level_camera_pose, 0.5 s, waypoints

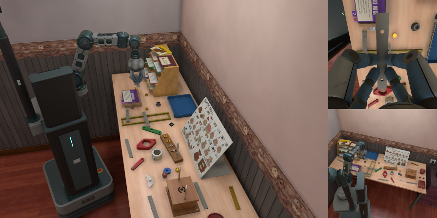R -166 917 1513, 0 100 -1, 83 0 -55, 20, tips 0 -20 157, 19 0 158, 0 19 158, -20 0 158. Base. Camera 1184, 1 61 79, 100 -1 0
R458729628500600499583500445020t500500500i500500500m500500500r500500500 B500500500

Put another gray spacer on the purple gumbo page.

R458729628500600500584500446005t500515493i476500486m500476486r525500486 B589500506
